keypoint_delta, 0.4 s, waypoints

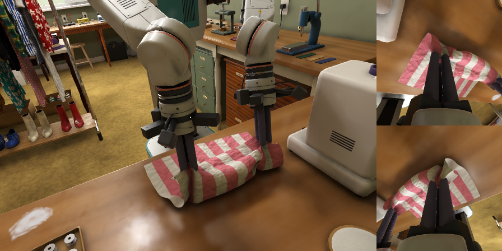R -32 339 369, 6 99 -13, -80 -3 -60, 9. L 157 357 463, 4 94 -34, -40 -30 -87, 9. Camera 1202, -5 54 84, 100 10 0

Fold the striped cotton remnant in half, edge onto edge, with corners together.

R471520559494500500501500505 L472504529498517545494507539
